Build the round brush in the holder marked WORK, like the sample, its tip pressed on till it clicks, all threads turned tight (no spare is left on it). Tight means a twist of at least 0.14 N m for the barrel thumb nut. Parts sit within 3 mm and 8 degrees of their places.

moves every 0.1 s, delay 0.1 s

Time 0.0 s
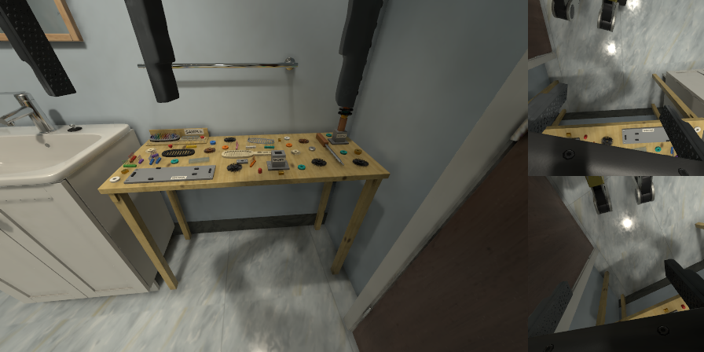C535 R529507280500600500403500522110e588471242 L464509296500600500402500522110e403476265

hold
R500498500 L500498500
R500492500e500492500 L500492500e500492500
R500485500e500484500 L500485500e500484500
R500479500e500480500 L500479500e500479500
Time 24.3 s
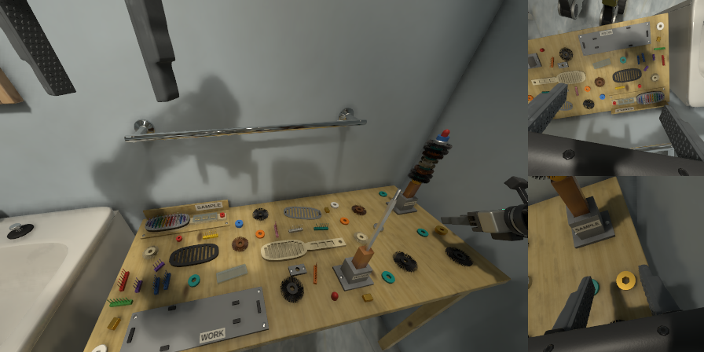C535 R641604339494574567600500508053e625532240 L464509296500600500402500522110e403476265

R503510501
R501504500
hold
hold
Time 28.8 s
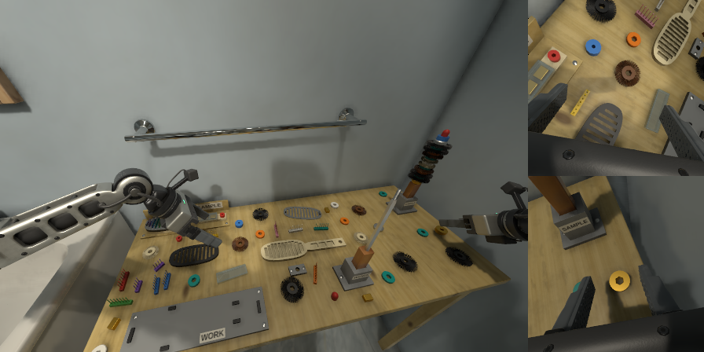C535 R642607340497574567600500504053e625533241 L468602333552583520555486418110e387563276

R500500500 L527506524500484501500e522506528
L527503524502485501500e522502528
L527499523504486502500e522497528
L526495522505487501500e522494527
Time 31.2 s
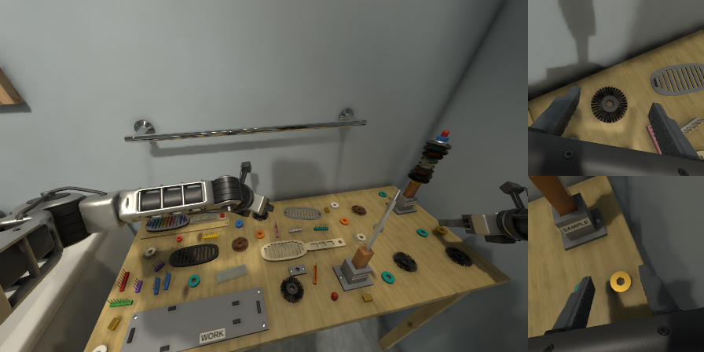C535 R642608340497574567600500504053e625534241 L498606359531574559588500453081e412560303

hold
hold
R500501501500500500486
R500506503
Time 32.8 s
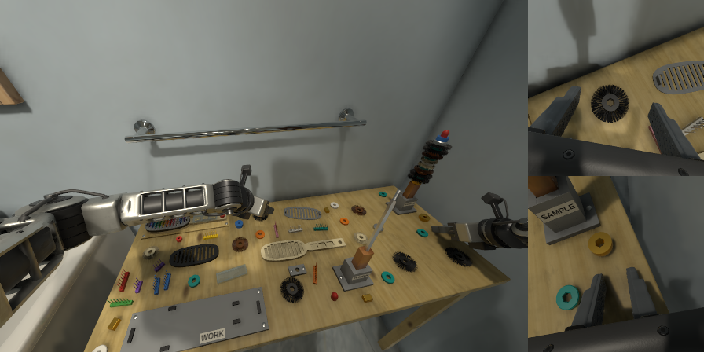C535 R642619343497575567600500504026e622543247 L498608359532574559588500453081e413561303

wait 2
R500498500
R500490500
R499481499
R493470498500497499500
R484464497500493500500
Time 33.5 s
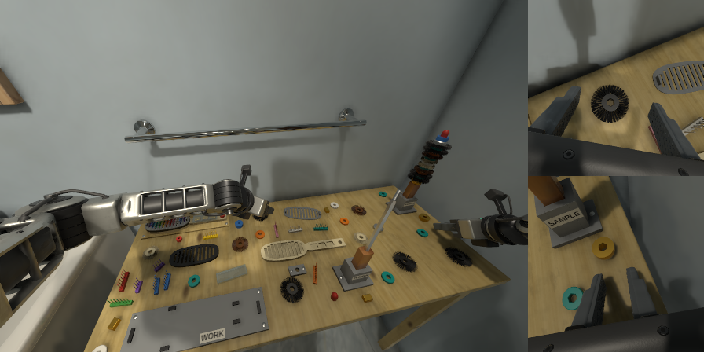C535 R642615343497575567600500504026e623540246 L498608359532574559588500453081e413561303

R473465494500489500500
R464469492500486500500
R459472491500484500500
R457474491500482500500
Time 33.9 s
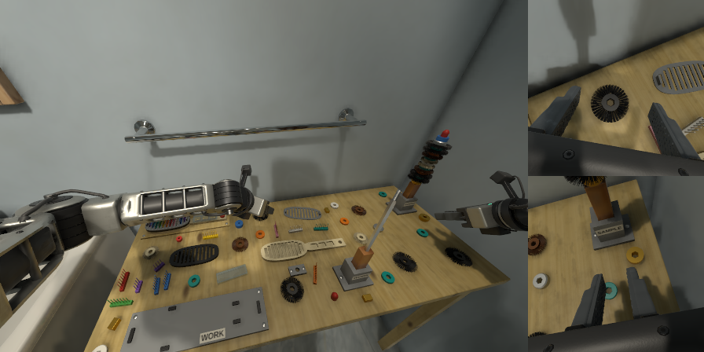C535 R631600341487574566598500519026e626531239 L498608359532574559588500453081e413561303

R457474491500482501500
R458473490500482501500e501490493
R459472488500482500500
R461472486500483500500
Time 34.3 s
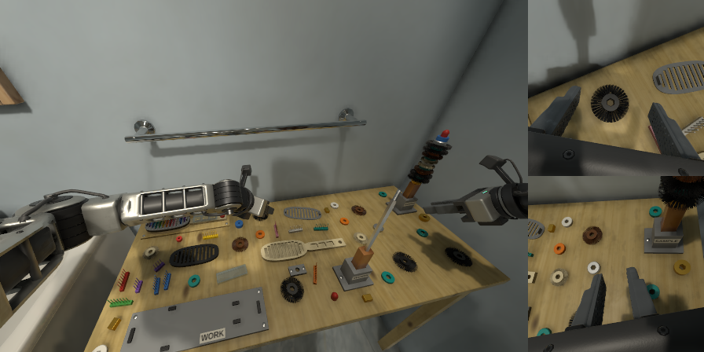C535 R610586336468574559588500548026e627526233 L498608359532574559588500453081e413561303

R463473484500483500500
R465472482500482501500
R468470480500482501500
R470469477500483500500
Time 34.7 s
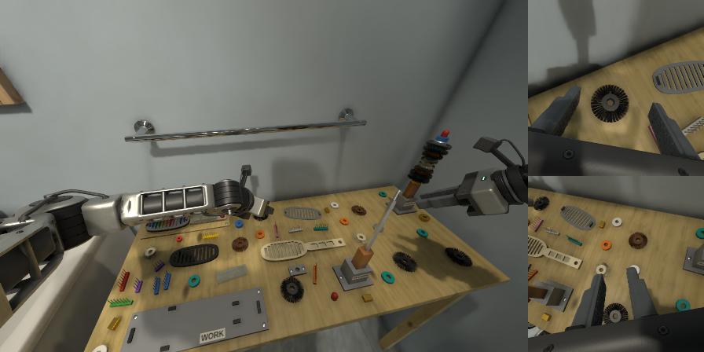C535 R595575330455574550574500567026e627524231 L498608359532574559588500453081e413561303

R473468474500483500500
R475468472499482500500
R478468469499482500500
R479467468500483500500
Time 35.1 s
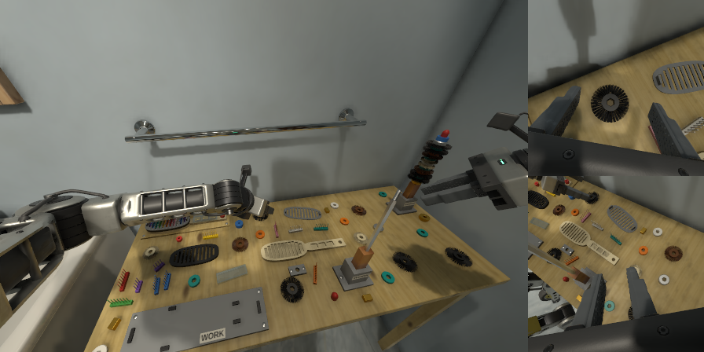C535 R581559317443575534551500586026e627522227 L498608359532574559588500453081e413561303

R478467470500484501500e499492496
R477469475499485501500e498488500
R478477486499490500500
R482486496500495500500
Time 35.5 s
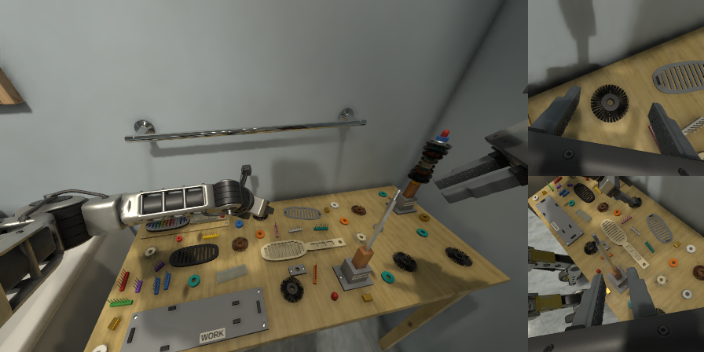C535 R572545305436574520530500595026e627518226 L498608359532574559588500453081e413561303

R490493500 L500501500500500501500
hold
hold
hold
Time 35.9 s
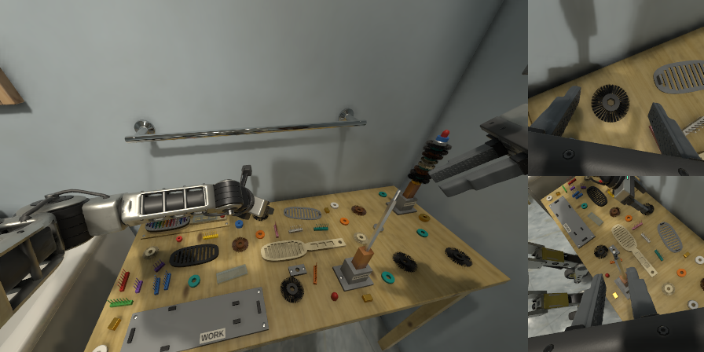C535 R568543305436574519528500596026e626517228 L498608359531575559588501453081e413561303

hold
R506506505500503500527
R513512510500507500500
R522519516500511500500 L500500500
R529525521500515500500
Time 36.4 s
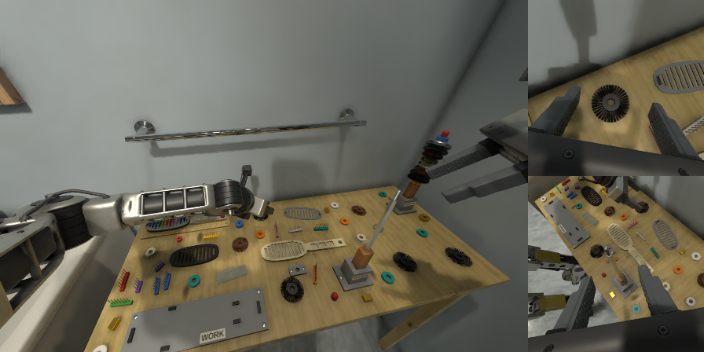C535 R572546308437574523535500594053e627519227 L498608359531575559588500453081e413561303

R533528523500517500500
R533528524500517500500
R533528524500517500500
R534529524500518500500
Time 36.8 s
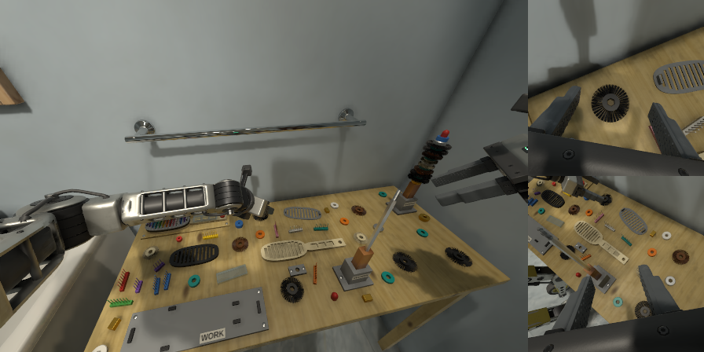C535 R584557316444574536554500584053e628522226 L498608359531575559588500453081e413561303

R534529524500518500500
R533528524500517500500
R533528524500517499500e498499511
R533528524500517499500
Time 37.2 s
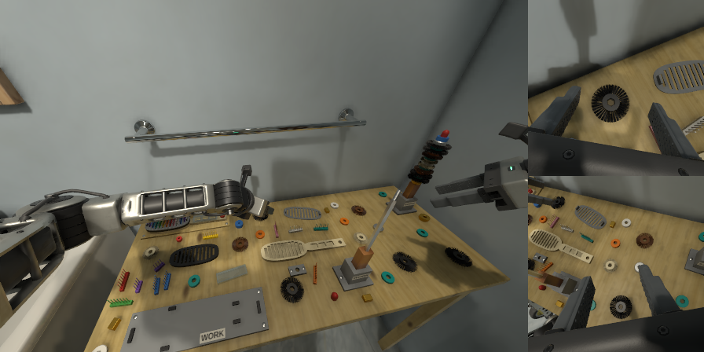C535 R601571328456574551577501564053e627524229 L498608359531575559588500453081e413561303

R534527524501517500500
R534529523500518500500
R534528524500518500500
R533528524500517500500
